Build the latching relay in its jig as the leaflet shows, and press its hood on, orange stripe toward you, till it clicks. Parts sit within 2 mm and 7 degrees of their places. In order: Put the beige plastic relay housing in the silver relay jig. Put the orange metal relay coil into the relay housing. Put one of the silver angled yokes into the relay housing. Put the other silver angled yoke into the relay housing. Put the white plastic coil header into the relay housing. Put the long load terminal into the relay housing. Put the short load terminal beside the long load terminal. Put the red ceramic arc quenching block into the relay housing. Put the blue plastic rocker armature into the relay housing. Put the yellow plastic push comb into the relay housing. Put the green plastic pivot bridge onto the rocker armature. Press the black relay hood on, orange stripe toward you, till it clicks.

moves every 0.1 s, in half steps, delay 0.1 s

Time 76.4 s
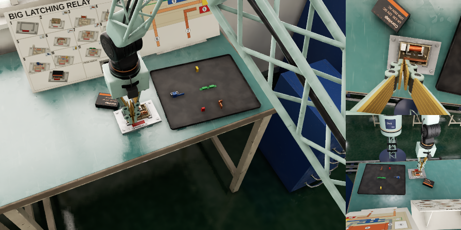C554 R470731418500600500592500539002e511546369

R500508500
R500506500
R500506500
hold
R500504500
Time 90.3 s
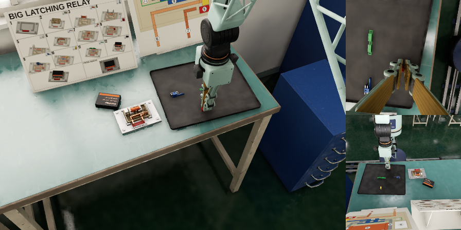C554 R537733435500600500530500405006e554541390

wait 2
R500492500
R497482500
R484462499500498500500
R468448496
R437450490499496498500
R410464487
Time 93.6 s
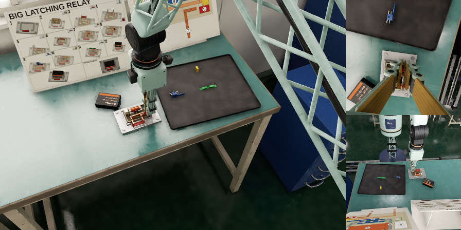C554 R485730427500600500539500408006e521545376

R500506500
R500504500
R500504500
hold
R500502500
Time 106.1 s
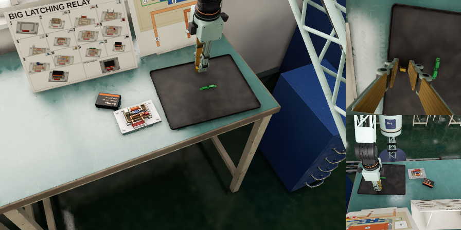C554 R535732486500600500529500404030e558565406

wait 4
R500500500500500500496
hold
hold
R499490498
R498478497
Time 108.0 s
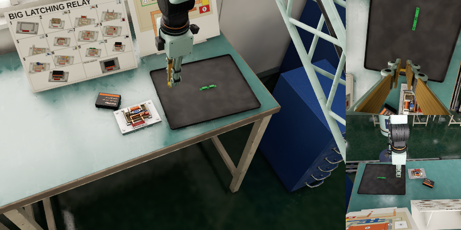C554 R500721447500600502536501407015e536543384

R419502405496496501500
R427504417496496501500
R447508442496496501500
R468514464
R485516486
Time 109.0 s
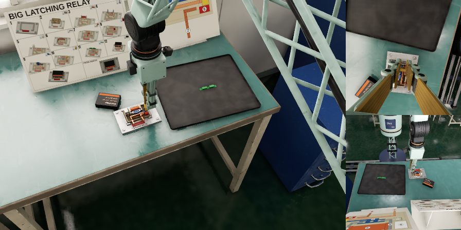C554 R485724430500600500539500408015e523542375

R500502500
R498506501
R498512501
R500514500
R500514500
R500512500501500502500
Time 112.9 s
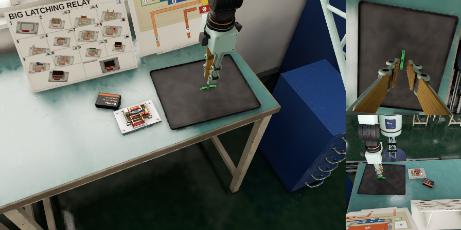C554 R544725463498600499530499405023e564545396

hold
hold
hold
hold
R492508499
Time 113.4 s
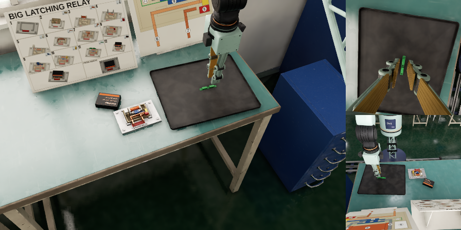C554 R545725463500600500530500405023e564545396

R485518496
R481528494
R483534493
R487534495
R492532499500500500500
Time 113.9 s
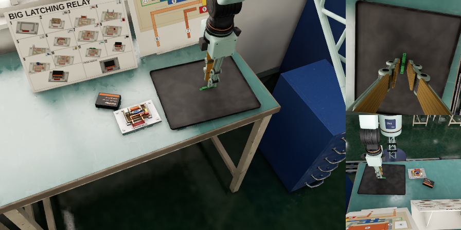C554 R542731462500600500530500405023e560550398

R497522500
R500514500
R500508500
hold
hold
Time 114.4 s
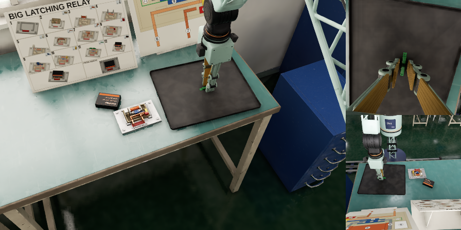C554 R541736462500600500530500405023e560553400

R500500500500500500484
hold
hold
hold
hold
hold
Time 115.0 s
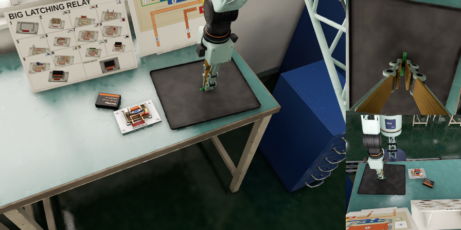C554 R541736462500600500530500405009e560553400

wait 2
R500490500
R496476498
R480454489
R459440480500498500500
R429444465
R403464453499496498500
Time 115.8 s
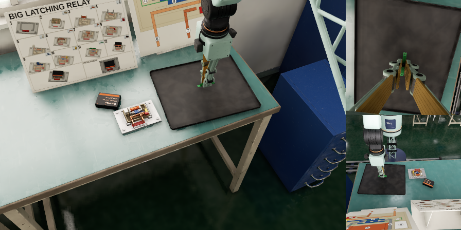C554 R535726459500600501531501405009e555544393

R385486444499494498500
R380498440
R380500440498496501500
R378500441498494501500
R380500440
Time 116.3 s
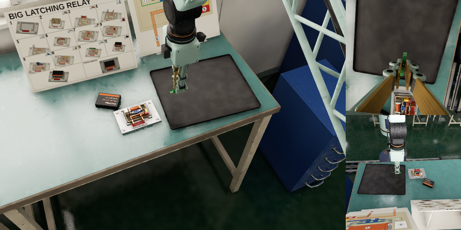C554 R505723444501600501534500406009e534542382

R380500440498496504500
R388502444498494504500
R398502449
R426510464
R455516478500498503500
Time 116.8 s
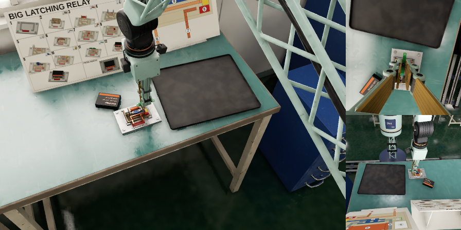C554 R476723430501600501538500408009e517544372

R481516491
R493510497
hold
hold
hold
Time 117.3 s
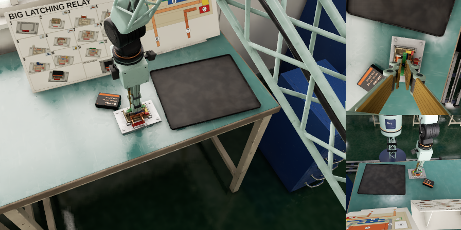C554 R473726428500600501539500408009e515546372

R501502502498500501500
R501506502
R500508500
R500510500
R500510500
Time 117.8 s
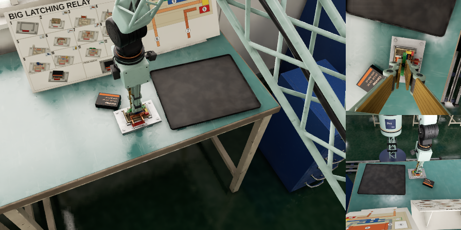C554 R473727428500600500539500408009e515547373

R500510500
R500508500
R500508500
hold
R500504500
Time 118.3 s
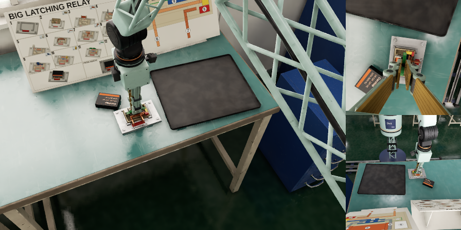C554 R473729428500600500539500408009e515548374

hold
R500502500
hold
hold
R500500500500500500504
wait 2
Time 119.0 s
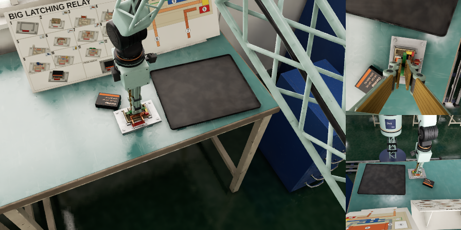C554 R473729428500600500539500408013e515548374

hold
R500496500
R500486500
R492474506500506500500
R476462514500516500500
R451466532500532500500
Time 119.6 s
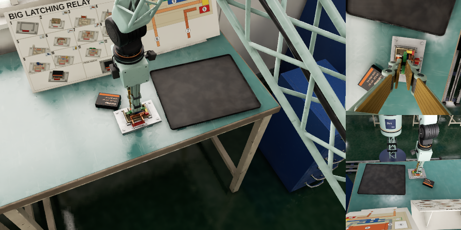C554 R469723430500600500532500405013e515546372

R426482547500552500500
R413504556500560500540
R417518553500556500540
R438520541501542502540
R464518522504524502540
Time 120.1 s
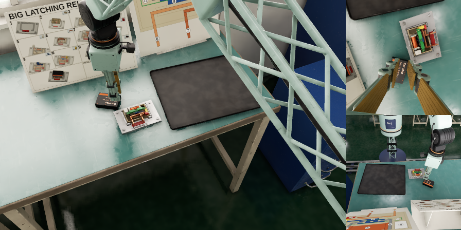C554 R451724442501600498487499401046e507560375

R486512508504510502534
hold
R500502503
hold
hold
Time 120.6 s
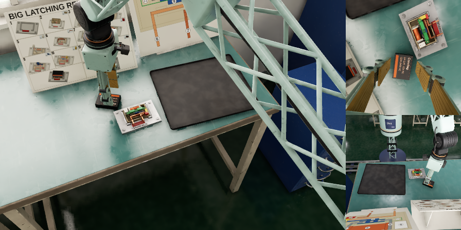C554 R450725442500600500485500401073e506561376

hold
hold
R493500500
R484504501
R480516502
R481530504
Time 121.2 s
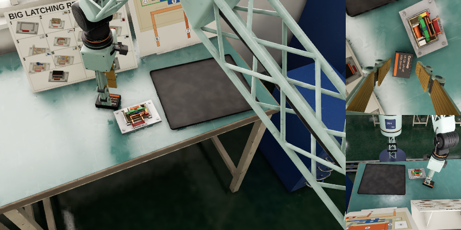C554 R447726443500600500485500401073e504563376

R488536504
R494532502
R498522501
R498514501
R500506500
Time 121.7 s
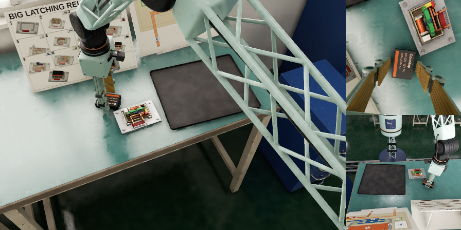C554 R445733443501600500485500401073e502569377

hold
hold
hold
hold
R500500500500500500476
hold
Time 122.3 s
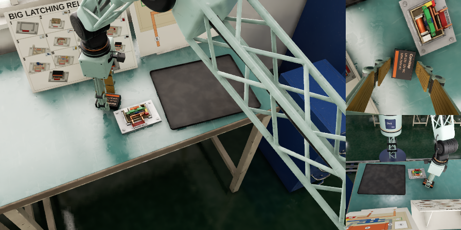C554 R445734443500600500485500401070e502569377

hold
hold
hold
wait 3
R500492500
R500480500
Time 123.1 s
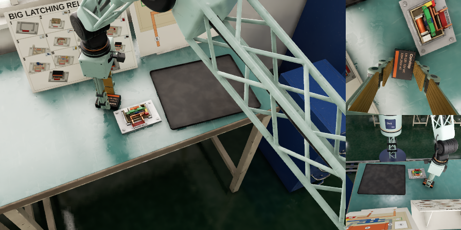C554 R445733443500600500485500401057e502569377

R500456500500498500500
R500438500500494500500
R505438497500480500500
R511454495497464500500
R516478491497442500500
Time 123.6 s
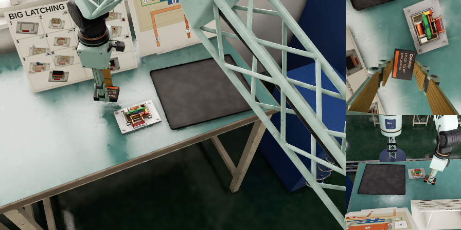C554 R446720442500600501500501400057e505559374

R519492489499426498500
R521500488499418498500
R522500487499418498500
R521500488499418498500
R521500488499418498500
